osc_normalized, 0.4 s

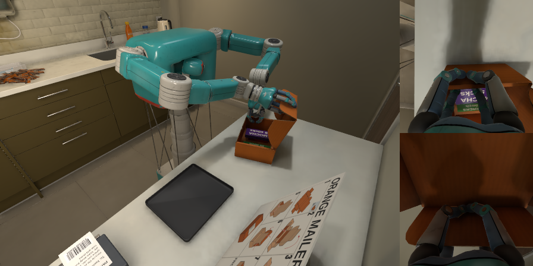R 609 24 1018, 92 32 -23, -8 72 69, 1, tips 0 -6 122, 8 0 123, 0 8 122, -8 0 123. L 440 98 859, 6 3 -100, 42 90 5, 10, tips 0 10 122, 10 0 122, 0 -14 122, -14 0 122. Base. Camera 795 -690 1377, -55 60 -58, 75 66 -3

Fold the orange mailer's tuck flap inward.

[0.032, 0.011, -0.041, 0.153, -0.431, -0.001, 1.00, 0.000, 0.000, 0.000, 0.000, 0.000, 0.000, 0.006, -0.001, 0.000, 0.000, 0.000, 0.000, 0.000, 0.000, 0.000, 0.000, 0.000, 0.000, 1.00, 0.000, 0.000, 0.000, 0.000, 0.000, 0.006, 0.000, 0.000, 0.000, 0.001, 0.000, 0.006, 0.000, 0.000, 0.000]
